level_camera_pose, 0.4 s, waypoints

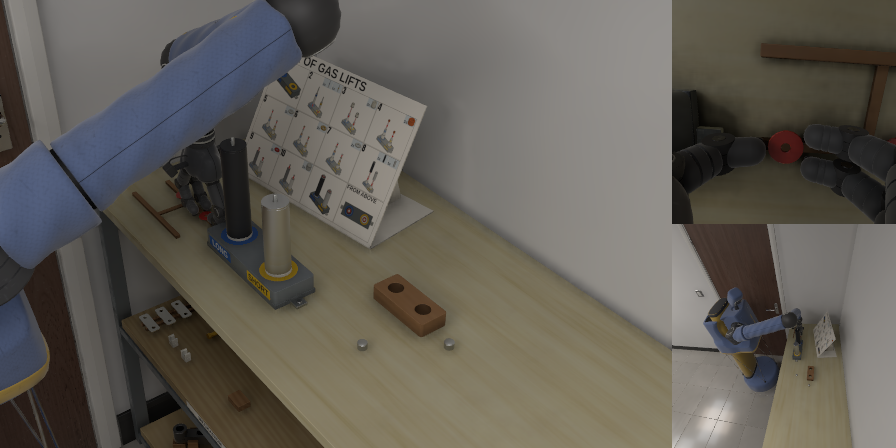R -271 1105 1623, -1 100 0, -59 0 81, 30, tips 0 -27 158, 15 26 160, -15 26 160. Base. Camera 1114, 0 57 82, 100 0 0
R432776656499600500441500581030t500500500i500500500m500500500 B500500500

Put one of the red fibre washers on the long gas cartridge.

R432777656499600500441499581018t500504501i500492500m500492500
